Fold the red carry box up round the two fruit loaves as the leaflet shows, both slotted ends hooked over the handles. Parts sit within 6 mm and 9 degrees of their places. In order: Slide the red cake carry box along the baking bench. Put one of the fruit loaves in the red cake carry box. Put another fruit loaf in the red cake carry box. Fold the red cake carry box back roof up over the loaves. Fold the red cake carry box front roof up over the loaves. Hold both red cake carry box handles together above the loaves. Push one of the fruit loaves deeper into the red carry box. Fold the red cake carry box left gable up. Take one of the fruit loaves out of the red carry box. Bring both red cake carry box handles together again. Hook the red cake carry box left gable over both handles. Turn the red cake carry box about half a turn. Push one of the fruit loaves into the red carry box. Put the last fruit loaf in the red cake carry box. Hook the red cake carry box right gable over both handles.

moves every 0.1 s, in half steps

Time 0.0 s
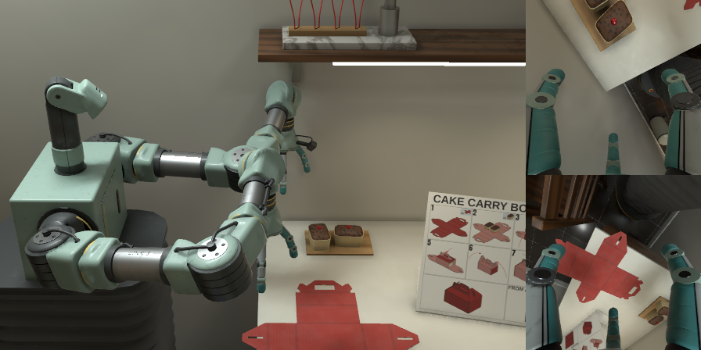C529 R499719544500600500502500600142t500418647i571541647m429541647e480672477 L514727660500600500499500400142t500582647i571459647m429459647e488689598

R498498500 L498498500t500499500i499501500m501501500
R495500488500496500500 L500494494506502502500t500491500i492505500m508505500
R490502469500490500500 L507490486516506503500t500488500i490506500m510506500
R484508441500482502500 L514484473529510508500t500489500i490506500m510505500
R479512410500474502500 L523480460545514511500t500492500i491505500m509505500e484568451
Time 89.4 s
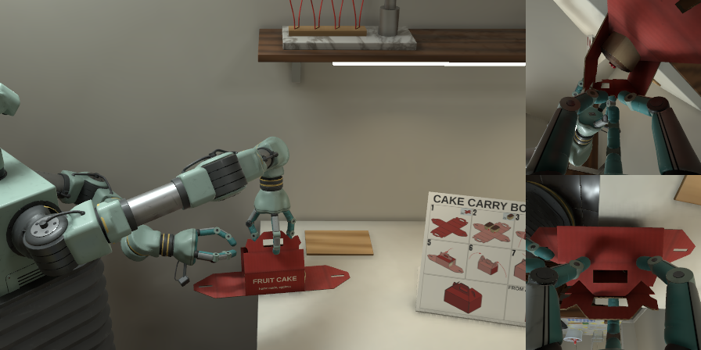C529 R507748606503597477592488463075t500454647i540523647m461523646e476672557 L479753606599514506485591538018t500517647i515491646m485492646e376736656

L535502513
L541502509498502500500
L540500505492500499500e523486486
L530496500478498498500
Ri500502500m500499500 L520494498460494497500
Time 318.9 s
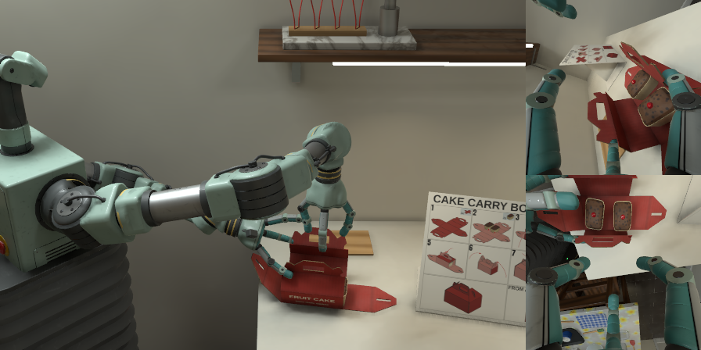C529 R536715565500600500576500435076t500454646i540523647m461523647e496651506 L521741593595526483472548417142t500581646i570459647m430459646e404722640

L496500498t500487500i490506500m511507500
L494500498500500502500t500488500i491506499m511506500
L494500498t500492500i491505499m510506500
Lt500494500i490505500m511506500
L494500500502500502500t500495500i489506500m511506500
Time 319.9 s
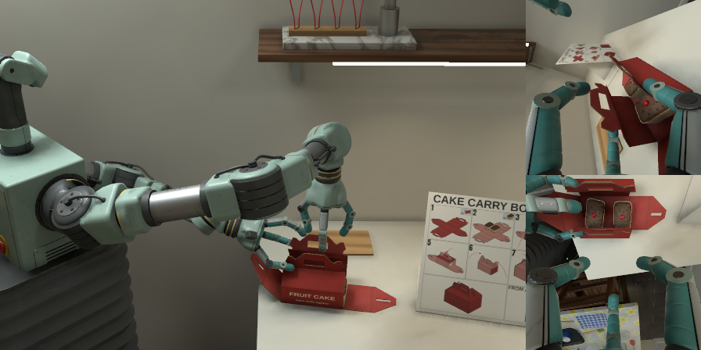C529 R536715565500600500576500435076t500454646i540523647m461523647e496651506 L520742593594528483470548417086t500554647i538478647m453473646e404722640

L494500500t500501500i494504500m501501500
L494500500502500502500t500491500i487508497m519511498
L494500500t500476496i472516489m537521491
L494500500500500502500t500465491i464521480m544525482
L494500500500500502500t500475493i474515485m531518486
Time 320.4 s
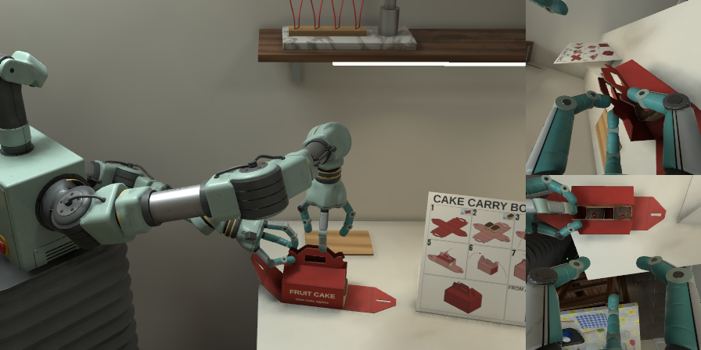C529 R536715565500600500576500435076t500454646i540523647m461523647e496651506 L520743592594530483470548418013t500526641i505497634m489493636e404722640

L494500500t500478493i481511491m521513490
L494500500t500491499i494502503m506503502
R495500508 L494500500500500502500t500499502i498498506m500499505
R497506516 L496502500t500502503i500497506m499498505
R498514526502500502500 L498502500t500500502i499499504m501500503
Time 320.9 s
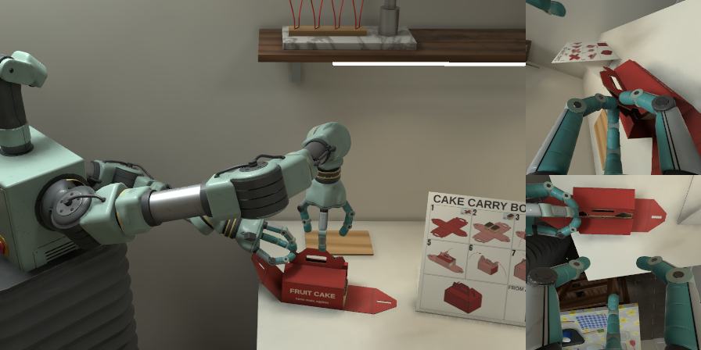C529 R535716567500600500576500435076t500454646i540523647m461523647e497651507 L519744592594531483469548418006t500519643i504499640m490494642e404722641

R499520534 L498504500500500502500t500495499i493503498m507504497
R499524540 L496504500t500486493i492504491m515509488
R497524542500500502500 L496504500502500502500t500478488i475514477m526515478
R497524544500500504500 Lt500485493i482510486m516511488
R497524544 L496502502502500502500t500491497i486507493m511508494
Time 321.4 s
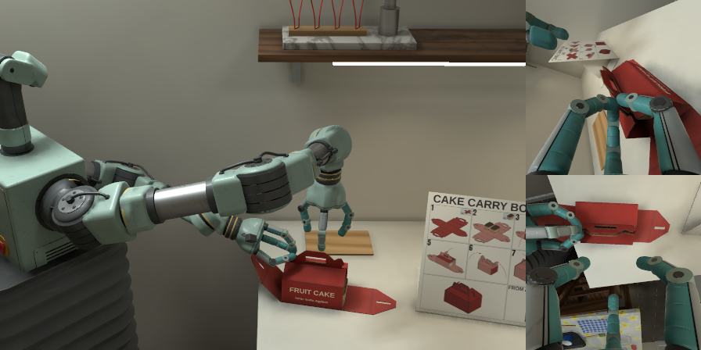C529 R536721575498600500576502435076t500454646i540523647m461523647e498653515 L519745592593532483468548418000t500514642i501501640m495497640e405722640

R499524544502500502500 L496502502t500497500i493503499m505503499
R499524544502500502500 L496504500500500502500t500500501i497501500m502501500
R499524544502500502500 L498504498500500502500t500501501i500499501m500500501
R499524542 L498504498t500502501i502499501m498499501
R497520536500500502500 L498502498500500502500i502499502m498499502
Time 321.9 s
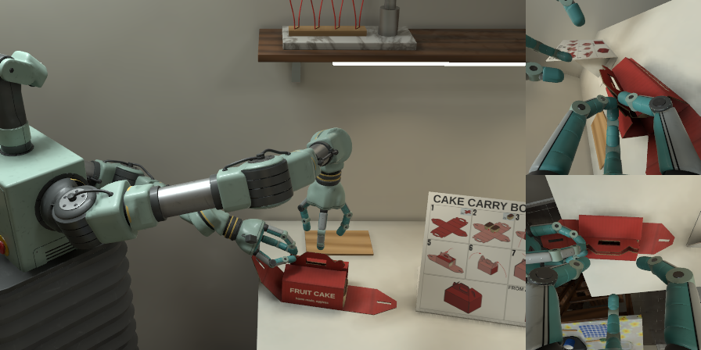C529 R536727584496600501576503435076t500454646i540523647m461523647e500656524 L519746593593533483468547418002t500517645i501499642m493495643e405721640

R496516528 L496502500t500501501i503499502m497499502
R497508516 Lt500501501i502499502m497499502
R495502508502500500500 Li502499502
hold
hold
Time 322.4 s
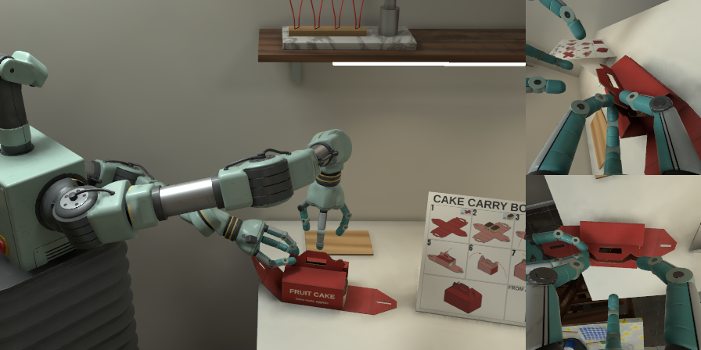C529 R536729587495600501576504435076t500454646i540523647m461523647e500658528 L519747592592534483467547418008t500519646i505497646m490493646e405721640

Lm499500501
hold
hold
hold
Lt500501500
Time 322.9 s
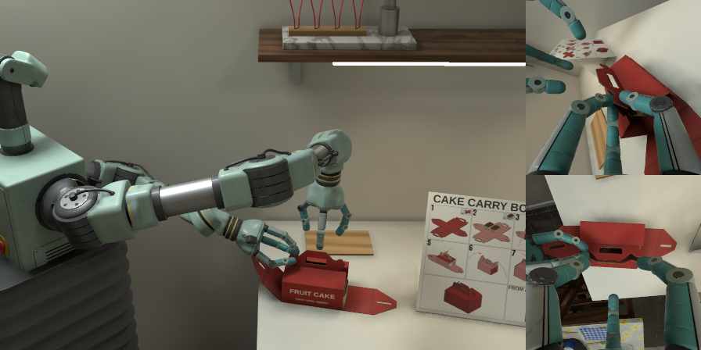C529 R536729587495600501576504435076t500454646i540523647m461523647e500658527 L519747592592534483467547418009t500519646i505497646m489492647e405721640

hold
hold
hold
Lt500499500
hold
Rt500499500i501501500m498501500
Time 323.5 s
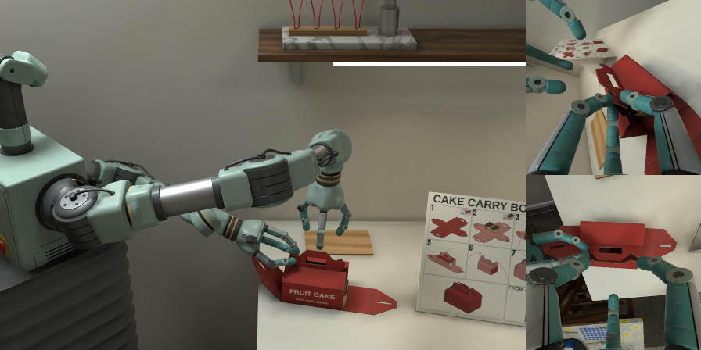C529 R536729587495600501575504435076t500454646i540523647m461523647e500658527 L519747592592534483468547418010t500520646i505497646m489492647e405721640

Rt500492500i507504500m492504500 Lt500500499
Lt500501500m499500500
Lt500502500i502499500m498499500
Lt500504500i503498500m497498500
Rt500499500 Lt500505500i504497500m496498500
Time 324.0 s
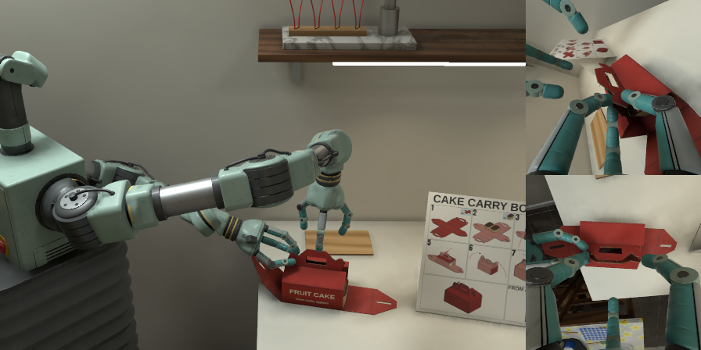C529 R536729587495600501575504435091t500446646i546527647m453527647e500658527 L519747592592534483468547418015t500523646i507496646m487491647e405721640

Lt500509500i514492500m489494500
Lt500516501i523487501m480490500
Lt500522500i527485501m471485498
Lt500518500i521488500m480490499
Lt500512500i512493500m491496500
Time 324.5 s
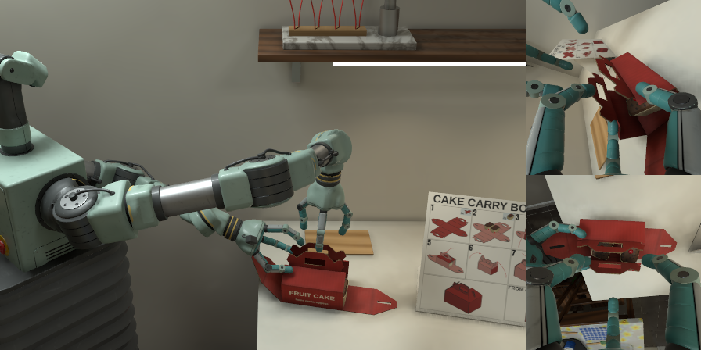C529 R536729587495600501575504435092t500446646i546527647m453527647e500658527 L519747592592534483468547418072t500547647i535480647m461477646e405721640

Lt500507500
Lt500501500m500501501
Lt500493499i494504498m507505499
Lt500483498i483510496m517510497
Lt500476495i474515491m526516492
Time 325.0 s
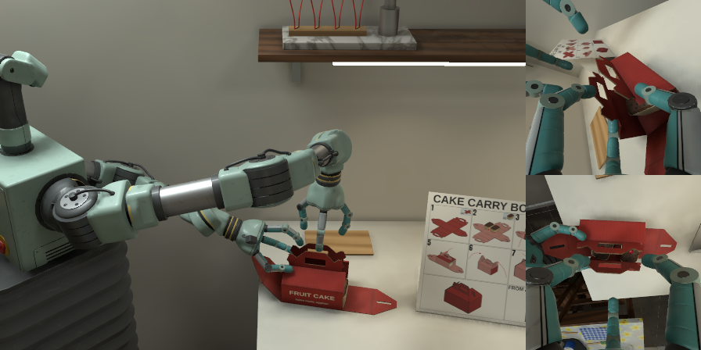C529 R536729587495600501575504435092t500446646i546527647m453527647e500658527 L519747593592534483468547418054t500539645i527484644m471482645e405721640

Lt500482496i479512493m519512494
L496494500t500490498i489507497m510506497
R496496500 Lt500497501i499501503m500500502
L496492500t500501503i503498505m496498504
Li504497504
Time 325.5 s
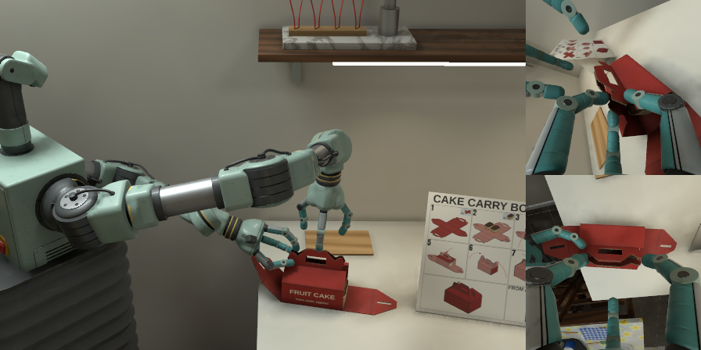C529 R536729587495600501575504435092t500446646i546527647m453527647e500658527 L519746592592534483467547418027t500527645i515492643m482489643e405721640

Lt500514502i519489504m484491503
L498494500t500514501i519489502m484491502
Lt500512501i517491502
Lm493496501
L496494500i504498500
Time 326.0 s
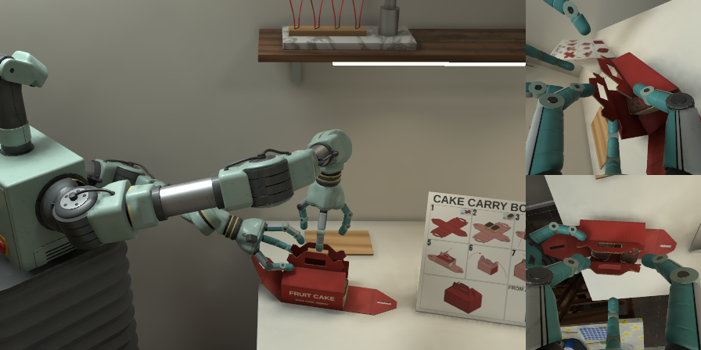C529 R536729587495600501575504435092t500446646i546527647m453527647e500658528 L519746592592534483468547418063t500541646i534481646m466480646e405721640

Lt500502500i502498500m498499500
L496494500
L496494500i501499500m499500500
L496494500m499500500
L496494500
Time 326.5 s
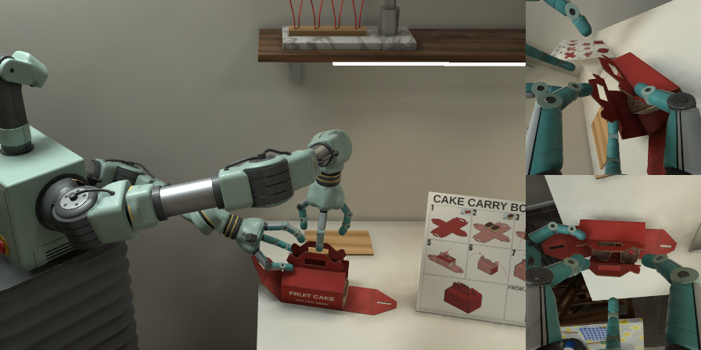C529 R536729587495600501576504435092t500446646i546527647m453527647e500658528 L519746592592534483468547418068t500543646i536479646m464479646e405721641

L492494501i501500500
L486494503
L476492504
L467492506t500497500i497501500m503502500
L457490509t500501500i501500500m499500500e482502529
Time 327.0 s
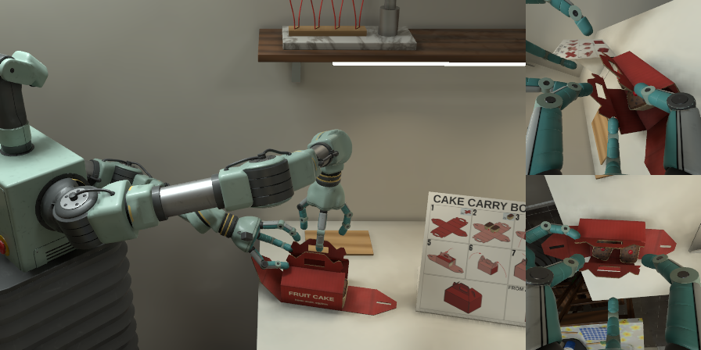C529 R536729587495600501575504435092t500446646i546527647m453527647e500658528 L516745593592534483468547418067t500542646i536479646m464479646e403721643

L447488510500498500500t500501500m499500500
R492498499500506500500 L433486513500494500500
R488498501498516498500 L421486512500490500500t500501500i502499500m498499500
R480500504498530498500 L413484513500486500500
R471500506498544498500 L411484513500484500500e450538520
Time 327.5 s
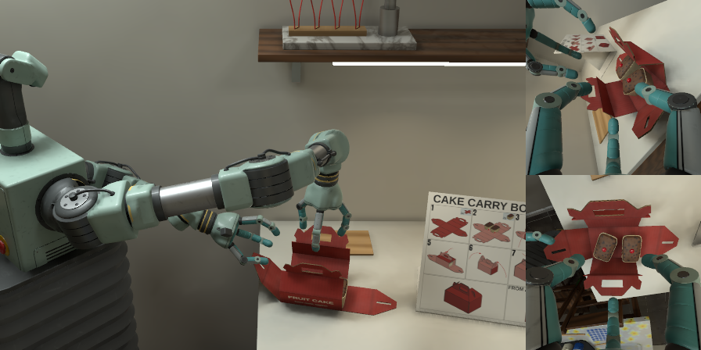C529 R535729587496600501570504429092t500446646i546527647m453527647e500658527 L503743596593534487471547416071t500544646i538479646m462478646e395727649

R465502507498554498500 L409482515500484500500
R463504507498560496500 L411482515500486500500
R465504507498560496500 L421486512500488500500
R465504509498560496500 L435488511500488500500
R463504509498560498500 L455490507
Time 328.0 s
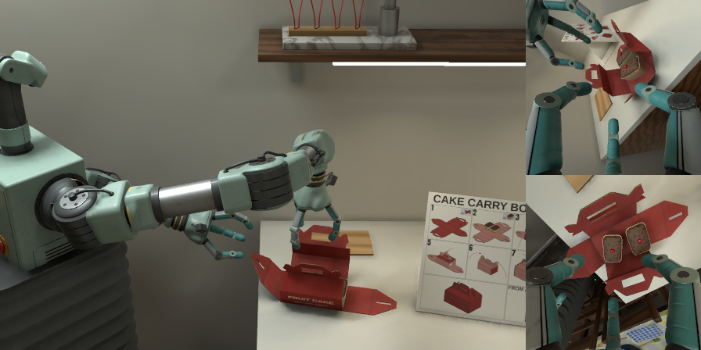C529 R528730589499600501533501406092t500446646i546527647m453527647e500658525 L486740599594535497480547414071t500544646i538479646m462478646e385734652

R463504509498560498500
R467502508498554498500
R473502506500544498500
R480500504500530498500
hold
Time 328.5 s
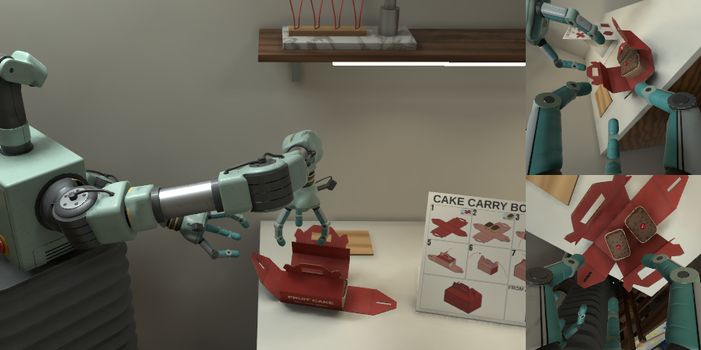C529 R523731591500600500502500400092t500446646i546527647m453527647e500659525 L484740599594535498481547414071t500544646i538479646m462478646e383736651

hold
hold
hold
R500514498500506500500t500502500i499499500m501500500
R502532496500514500500t500503500i497498500m503498500
R504558496500520500500t500511500i487493499m513493499
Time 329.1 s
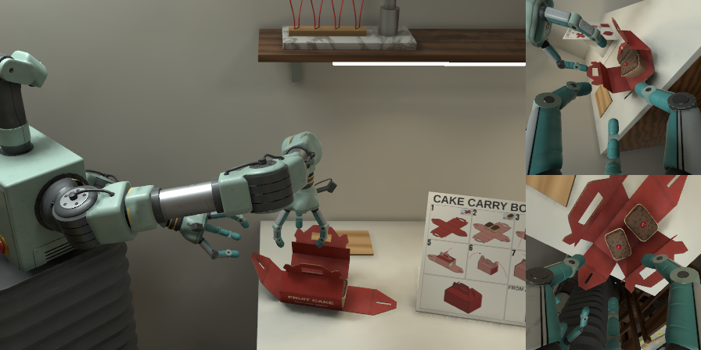C529 R523734590500600500497500400090t500447646i546526647m454527647e501660525 L484740599594535498481547414071t500544646i538479646m462478646e383736651

R506574496500522500500t500503500i497498500m503498500
R502584496500518500500t500499500i501501500m499501500
R500584498
R498582498
R498578500i502501500
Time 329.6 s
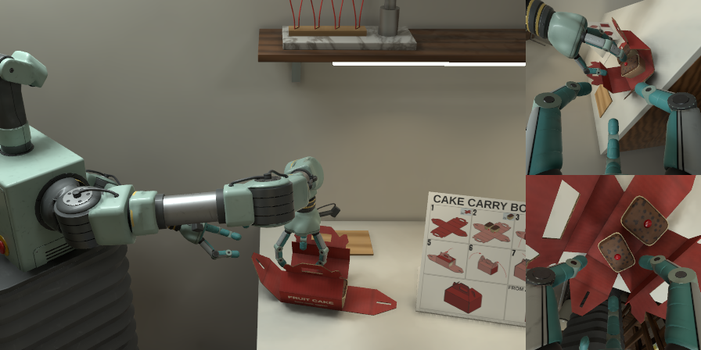C529 R524750590500600500486500401085t500449646i543525647m456525647e502669526 L484740599594535498481547414071t500544646i538479646m462478646e383736651

R496570500
R496562500
R496554500
R498546500
R498538500
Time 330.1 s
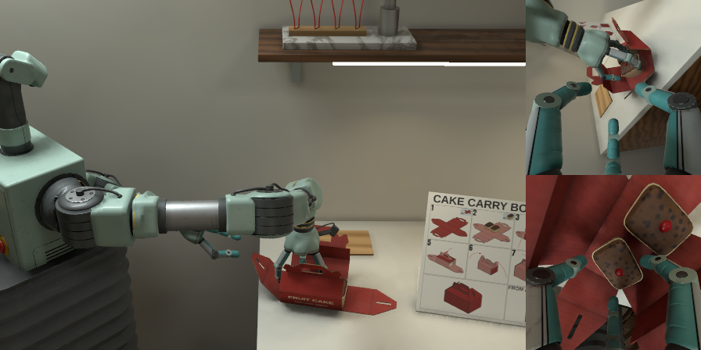C529 R524764590500600500486500401086t500449646i544525647m456526647e502677528 L484740599594535498481547414071t500544646i538479646m462478646e383736651

R496528500
R496516500
hold
hold
hold
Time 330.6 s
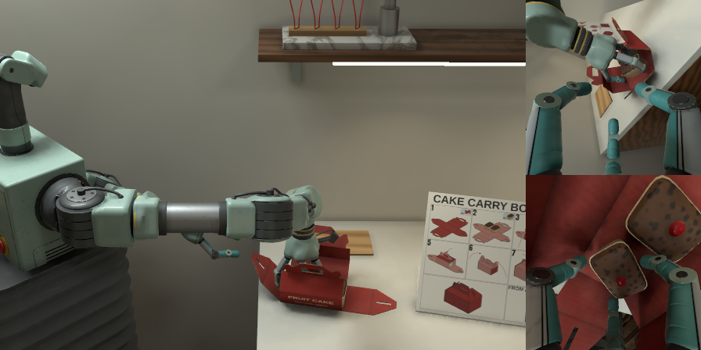C529 R524768590500600500486500401086t500449646i544525647m456526647e502680529 L484740599594535498481547414071t500544646i538479646m462478646e383736651

hold
hold
hold
hold
hold
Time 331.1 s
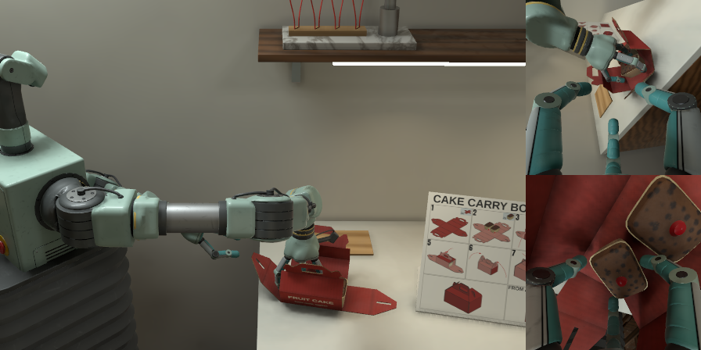C529 R524768590500600500486500401086t500449646i544525647m456526647e502680529 L484740599594535498481547414071t500544646i538479646m462478646e383736651

hold
hold
Rt500505500i496498500m504497500
hold
Rt500505500i496498500
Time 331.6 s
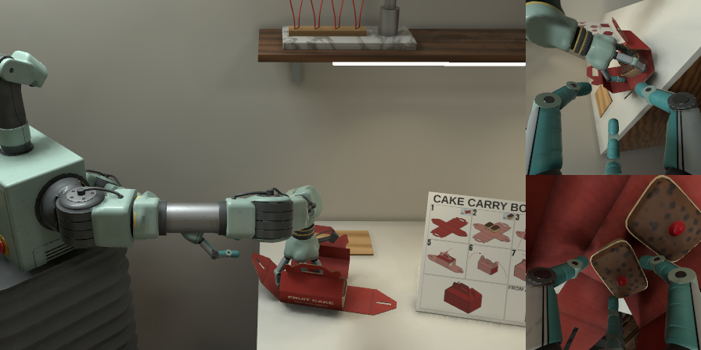C529 R524768590500600500486500401080t500453646i542524647m458524647e502680529 L484740599594535498481547414071t500544646i538479646m462478646e383736651

Rt500505500i496497500m504498500
Rt500505500i496497500m505498500
Ri496497500m504498500
Ri497499500
Rt500503499i495498499m504498499
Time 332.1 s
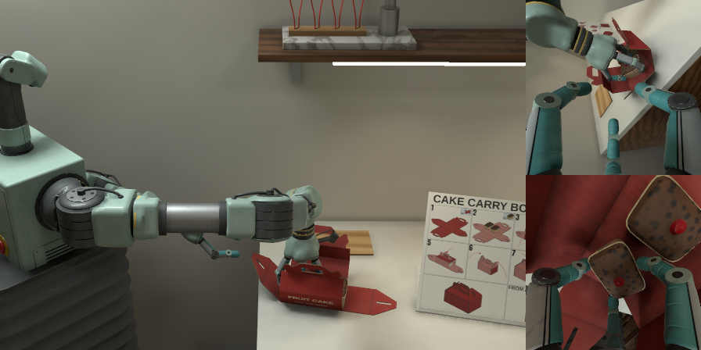C529 R524768590500600500486500401070t500458647i539522647m463521647e502680529 L484740599594535498481547414071t500544646i538479646m462478646e383736651

Rm504498499
Rt500503500i496497499
Ri496497499
hold
Rm503498500
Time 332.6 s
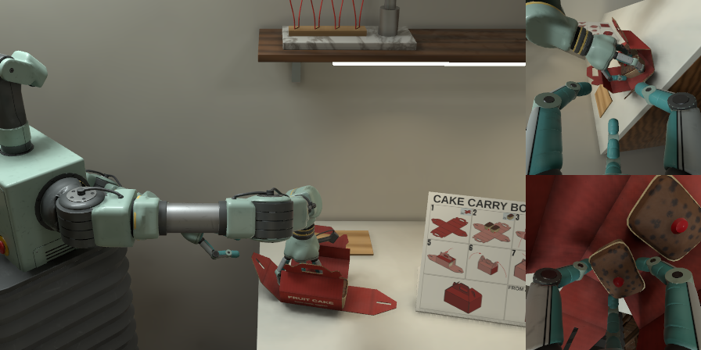C529 R524768590500600500486500401067t500460647i538522646m464520646e502680529 L484740599594535498481547414071t500544646i538479646m462478646e383736651

Rm503499500
Ri497498500m502499500
Rt500501500
R498484500i498499500m501500500e500490506
R496468500e500476502
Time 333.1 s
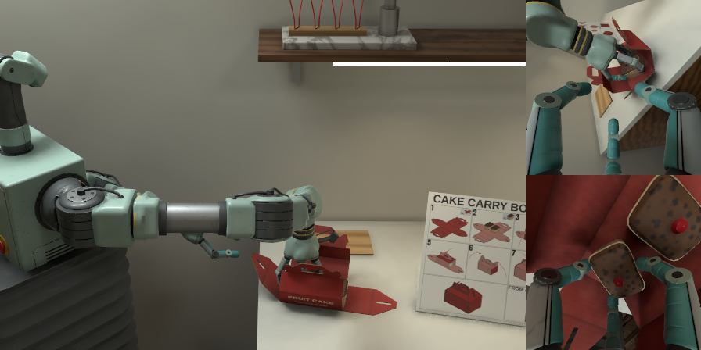C529 R524768590500600500486500401067t500459647i538522647m464520647e502680529 L484740599594535498481547414071t500544646i538479646m462478646e383736651

R496442500e500466498
R496418500 Le504492506
R496400500
R496394500
R496394498
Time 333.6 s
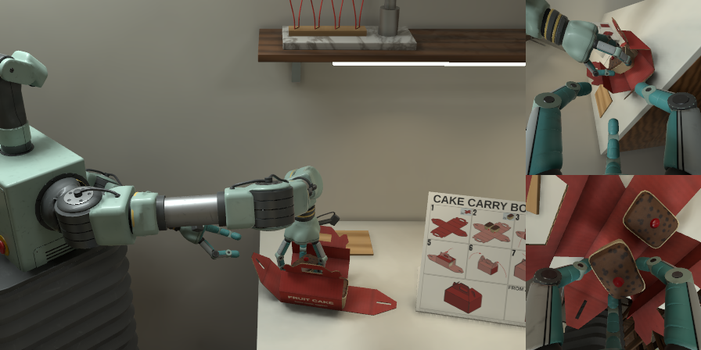C529 R524755590500600500486500401068t500459647i538522647m464520647e502670527 L484740599594535498481547414071t500544646i538479646m462478646e384735652

R496394500
R496392500
R494392504
R486402523498488500500
R478418552498474500500
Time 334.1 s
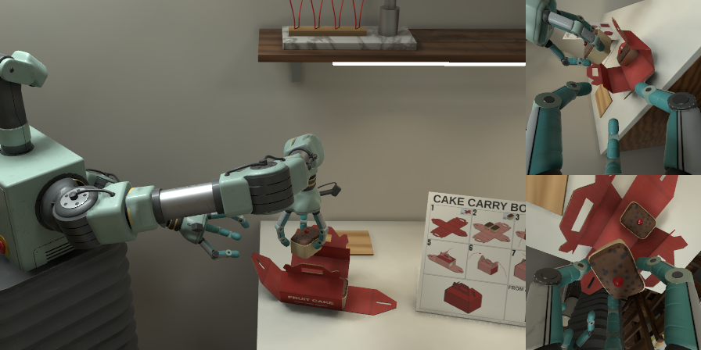C529 R524732591500600500487500401068t500459647i538522647m464520647e500659525 L484740599594535498481547414071t500544646i538479646m462478646e384735652

R467444586498456500500
R460468609500446500500 L496498502
R455486623500440500500t500501500
R452496627500438500500
R455512619500440498500
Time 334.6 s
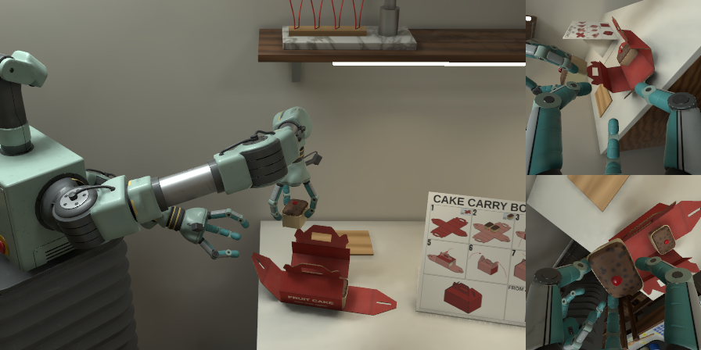C529 R517725612500600500523500403068t500459647i538522647m464520647e497655545 L484740600594535498481547414071t500544646i538479646m462478646e384735652

R458532607500446498500
R468560578502460498500
R478584546502476500500
R490600521
R495608508
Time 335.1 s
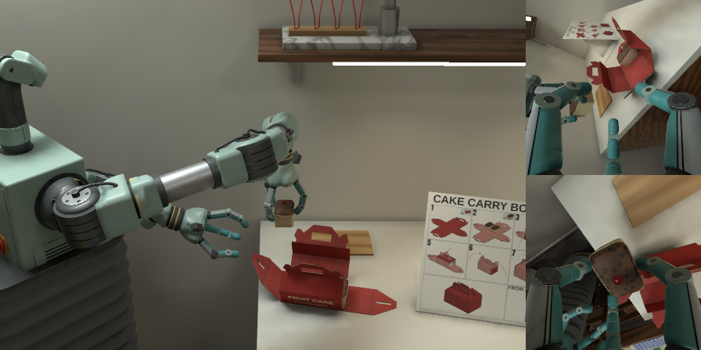C529 R512738628500600500548500412068t500459647i538522647m464520647e493664560 L484740599594535498481547414071t500544646i538479646m462478646e384735652

R496610502
R496610498500500498500
R496596498
R496578498
R496548500
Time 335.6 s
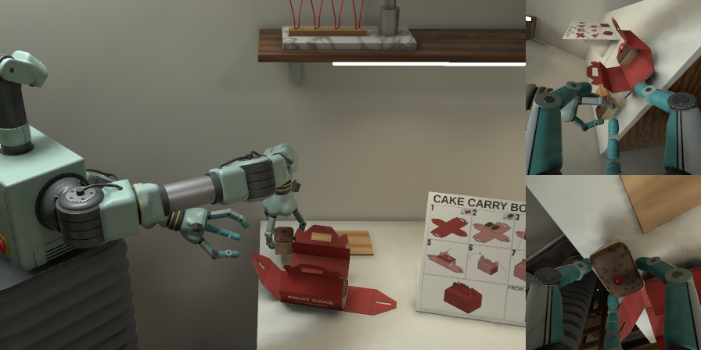C529 R512760628500600500548500413068t500459647i538522647m464520647e493677563 L484740599594535498481547414071t500544646i538479646m462478646e384735652

R496524500
hold
hold
hold
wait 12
R496502498
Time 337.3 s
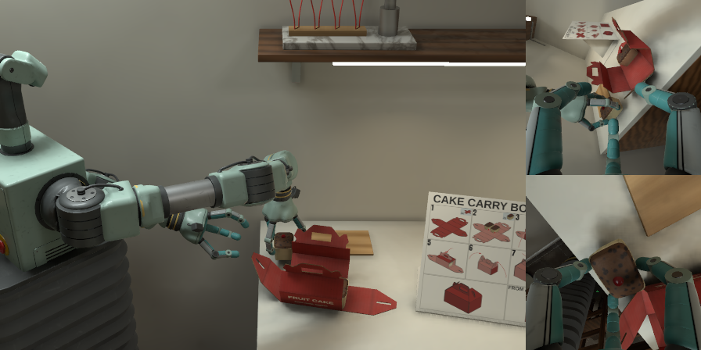C529 R512763628501600500548500413068t500459647i538522647m464520647e493680564 L484740599594535498481547414071t500544646i538479646m462478646e384735652

R496508498
R496516500
R496518500
R496516500
R496512498
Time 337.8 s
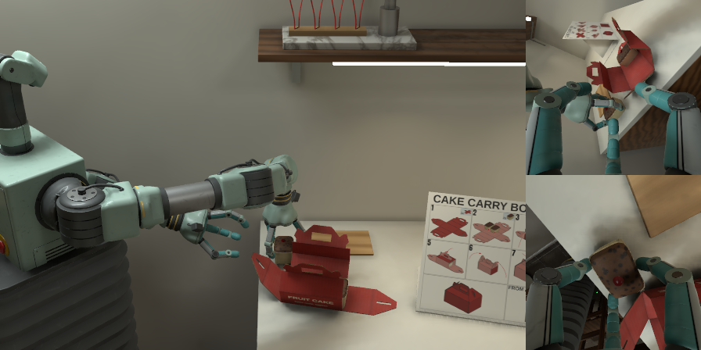C529 R512767628501600500548500413068t500459647i538522647m464520647e492682564 L484740599594535498481547414071t500544646i538479646m462478646e384735652

hold
hold
hold
Ri498499500m501500500
Rt500498500i500499500m499501500
Rt500493500i504502500m494504500
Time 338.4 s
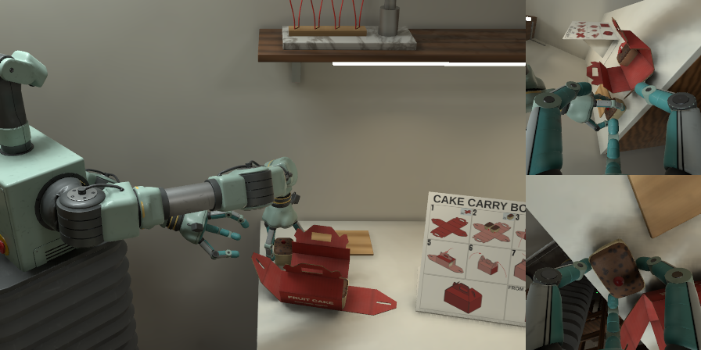C529 R512768628501600500548500413070t500458647i539522647m463521647e492683564 L484740599594535498481547414071t500544646i538479646m462478646e384735652

Rt500489500i506503500m492505500
R496496500i506504500m492505500
Rm495503500
Ri502501500
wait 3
R496478500
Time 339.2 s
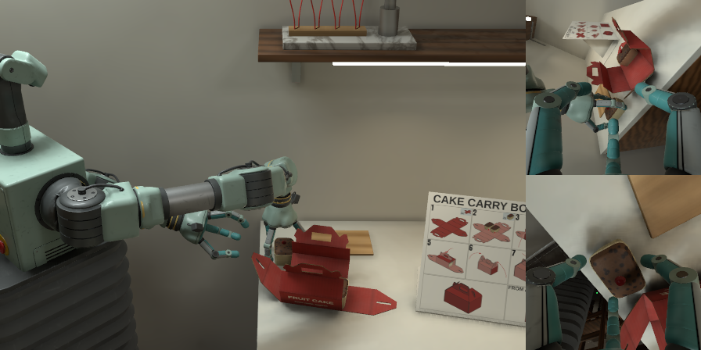C529 R512768628501600500548500413088t500448647i545526647m455526647e492683564 L484740599594535498481547414071t500544646i538479646m462478646e384735652

R496456500
R498422498
R496400498
R496384498
R494378498
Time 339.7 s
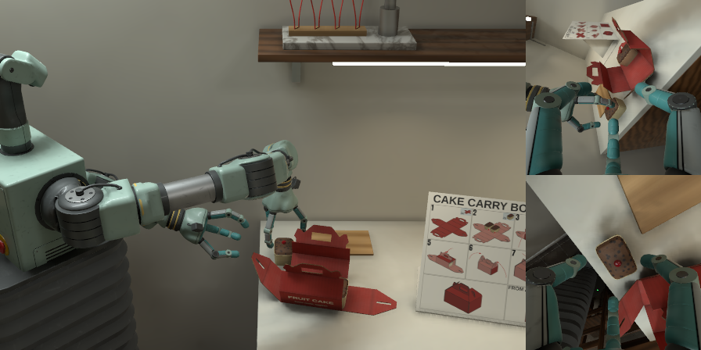C529 R512754628501600500549500413088t500448647i545526647m455526647e494673562 L484740599594535498481547414071t500544646i538479646m462478646e384735652

R496376498
R496376496
R501378484500498500500
R507384466500496500500
R519408433500490500500
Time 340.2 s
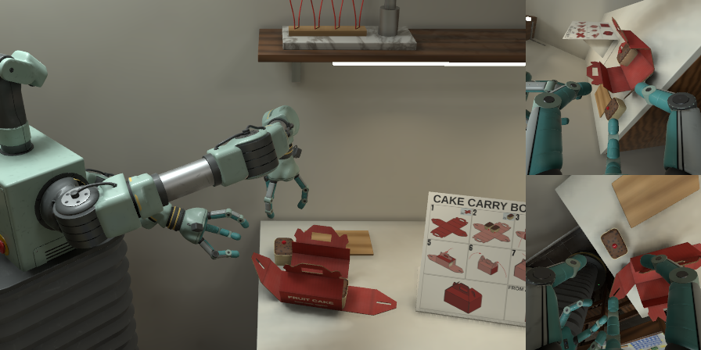C529 R512729626501600501549500413088t500448647i545526647m455526647e494658558 L484740599594535498481547414071t500544646i538479646m462478646e384735652

R529434404498486500500
R539458381498484502500
R544472371500484502500
R546478367500482500500
R544480367500482500500
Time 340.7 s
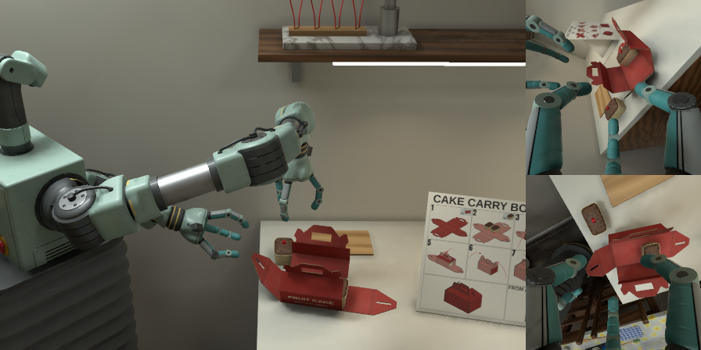C529 R521720603501600501558500419088t500448647i545526647m455526647e498651536 L484740599594535498481547414071t500544646i538479646m462478646e384735652

R544480367498482500500
R544480367498482500500
R544480367498482500500
R544482371498482500500
R537484388500486500500
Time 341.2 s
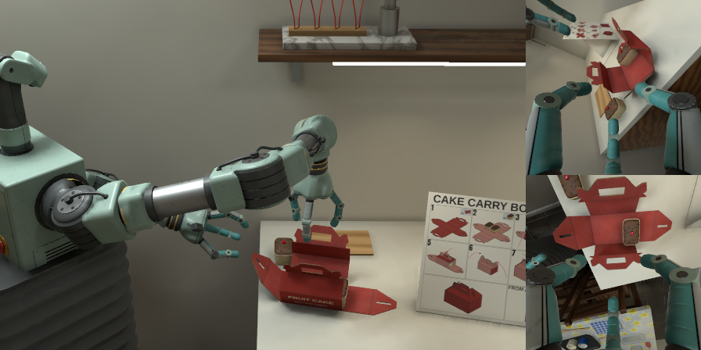C529 R530716576501600500568500427088t500448647i545526647m455526647e498651513 L484740599594535498481547414071t500544646i538479646m462478646e384735652

R529486412500488500500
R514490445
hold
hold
hold
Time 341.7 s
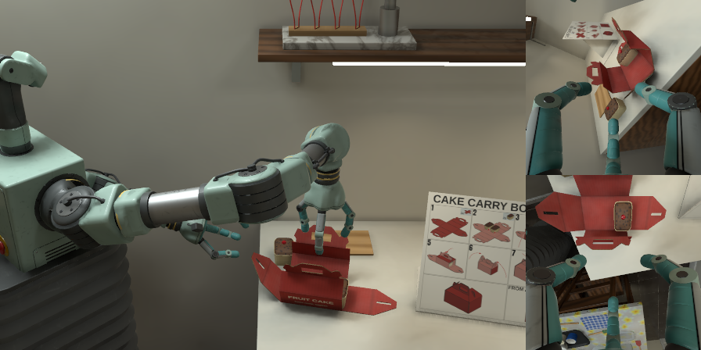C529 R534715564500600501572500431088t500448647i545526647m455526647e496651504 L484740599594535498481547414071t500544646i538479646m462478646e383735652

hold
hold
Lt500504501i503498501m497498501
Lt500521501i518489501m482490501
Lt500543495i538477495m462478495
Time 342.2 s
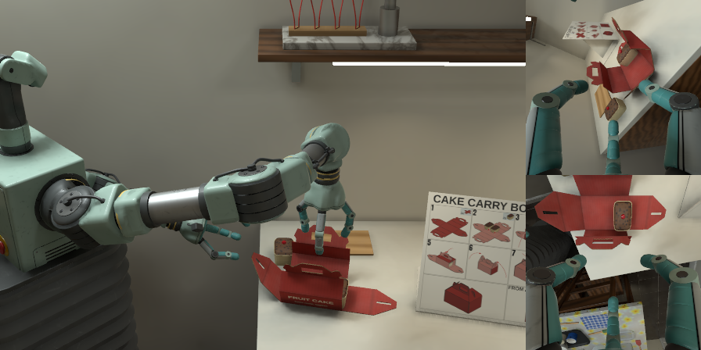C529 R535715564500600500572500431088t500448647i545526647m455526647e496651504 L484740599594535498481547414095t500556648i548473648m452473648e384735652

Lt500552485i548472485m452472485
Lt500543481i541476481m459476481
Lt500525485
hold
hold
